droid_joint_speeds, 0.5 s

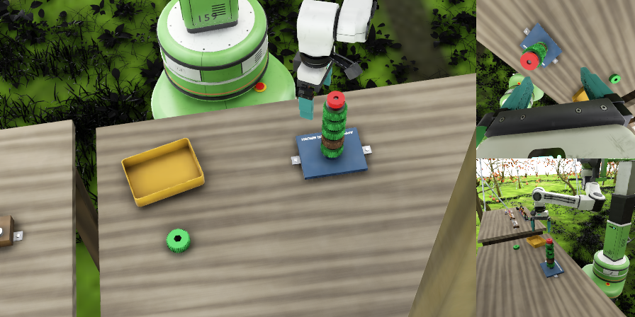R joints -63 77 79 91 -76 -100 100, 813 146 294, 3 1 -100, 82 -58 2, 94. Torso joints 539. Base. Camera 1765 -123 1522, -56 5 -83, 18 98 -6

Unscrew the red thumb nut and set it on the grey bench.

[-0.13, -0.05, -0.05, -0.10, 0.04, -0.05, 0.66, 0.00, 0.000, 0.000, 0.000, 0.000]
